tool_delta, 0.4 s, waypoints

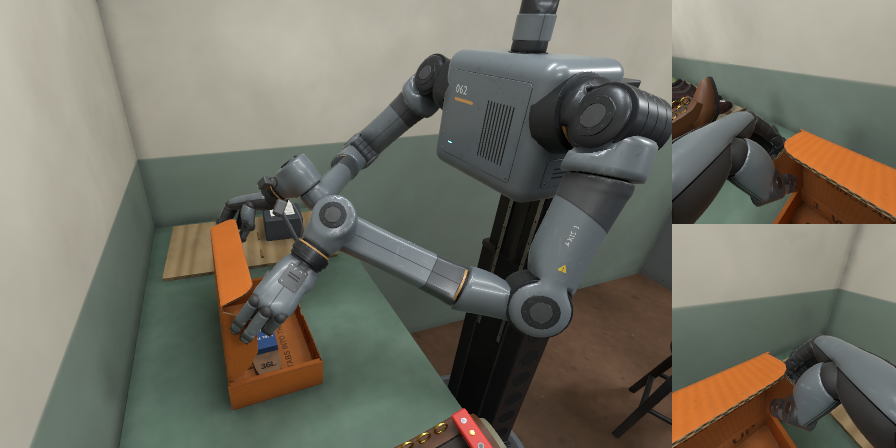R -232 440 712, -34 85 -40, -81 -5 59, 21, tips 16 29 123, 25 69 125, 6 64 124, -13 41 60. L -138 438 455, -52 85 9, 25 5 97, 21, tips 15 -30 123, 26 -69 125, 6 -65 124, -13 -42 59. Base. Camera 1495, 1 48 87, 100 -2 0

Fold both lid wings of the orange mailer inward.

R505479503503500493517t501492501i501508497m500508500r500499506 L504521504497499506516t502509501i501492498m500493500r500502507 B500500500
